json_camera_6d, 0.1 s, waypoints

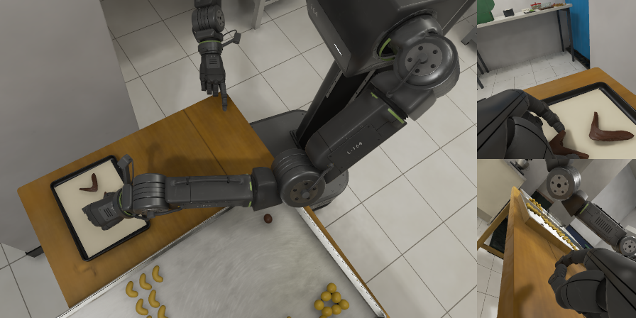R -57 -166 963, -4 76 65, 16 65 -74, 0, tips 28 65 79, 24 92 102, 4 33 54, -9 32 49, -19 31 46. L -316 101 810, -36 -3 93, 81 -51 30, 17, tips 17 -18 105, 18 -59 105, 5 -36 59, -8 -35 52, -18 -34 47. Base. Camera 1610, 11 -40 -91
{"right": {"position": [-0.057, -0.166, 0.963], "rotation": [0.986, -0.080, 0.149, 0.165, 0.648, -0.744], "gripper": 0.000, "thumb": [0.028, 0.065, 0.079], "index": [0.024, 0.092, 0.102], "middle": [0.004, 0.033, 0.054], "ring": [-0.009, 0.032, 0.049], "little": [-0.019, 0.031, 0.046]}, "left": {"position": [-0.316, 0.101, 0.810], "rotation": [-0.466, -0.860, -0.210, 0.807, -0.510, 0.296], "gripper": 0.017, "thumb": [0.017, -0.018, 0.105], "index": [0.018, -0.059, 0.105], "middle": [0.005, -0.036, 0.059], "ring": [-0.008, -0.035, 0.052], "little": [-0.018, -0.034, 0.047]}, "base": [0.000, 0.000, 0.000]}

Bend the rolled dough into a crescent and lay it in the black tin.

{"right": {"position": [-0.057, -0.166, 0.962], "rotation": [0.985, -0.084, 0.149, 0.168, 0.650, -0.741], "gripper": 0.000, "thumb": [0.027, 0.065, 0.080], "index": [0.025, 0.093, 0.102], "middle": [0.004, 0.033, 0.054], "ring": [-0.009, 0.032, 0.049], "little": [-0.019, 0.031, 0.046]}, "left": {"position": [-0.317, 0.102, 0.812], "rotation": [-0.466, -0.861, -0.205, 0.810, -0.508, 0.293], "gripper": 0.015, "thumb": [0.017, -0.019, 0.104], "index": [0.018, -0.058, 0.106], "middle": [0.005, -0.036, 0.060], "ring": [-0.008, -0.034, 0.052], "little": [-0.018, -0.034, 0.047]}, "base": [0.000, 0.000, 0.000]}
